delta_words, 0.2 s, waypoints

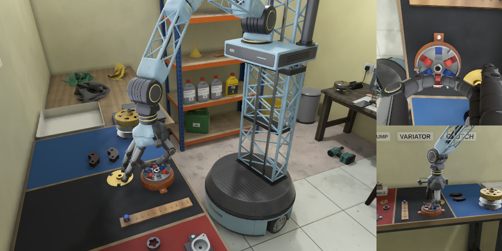R -135 572 764, 2 100 -4, -93 0 -36, 10, tips 0 -20 158, 30 107 171, 0 13 159, -30 100 174. Camera 616, -1 47 88, 100 2 0

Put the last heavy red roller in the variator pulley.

R right 0 open 16t500493500i500509493m500512501r500513493
